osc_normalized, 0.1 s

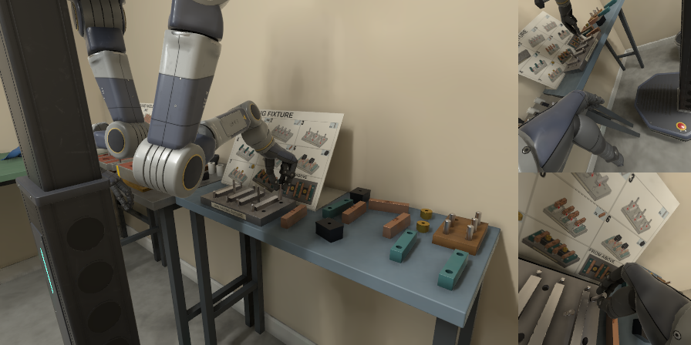R 390 -84 900, 0 0 -100, 97 -25 0, 3, tips 15 37 124, 24 55 125, 6 55 125, -10 43 56, -22 42 51. L 52 321 837, 0 0 -100, -70 71 0, 96, tips 15 12 123, 21 -106 124, 4 -106 125, -13 -107 122, -28 -104 102. Base. Camera -251 -640 1203, 68 67 -30, 69 -72 -4

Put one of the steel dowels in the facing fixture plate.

[0.000, -0.002, -0.002, 0.000, 0.000, 0.000, 1.00, 0.000, 0.000, 0.000, 0.000, 0.000, 0.000, 0.000, 0.000, 0.000, 0.000, 0.000, 0.000, 0.000, 0.000, 0.000, 0.000, 0.000, 0.000, 0.000, 0.000, 0.000, -1.00, 0.000, 0.000, 0.000, 0.000, 0.000, 0.000, 0.000, 0.000, 0.000, 0.000, 0.000, 0.000, 0.000, 0.000, 0.000, 0.000, 0.000, 0.000]
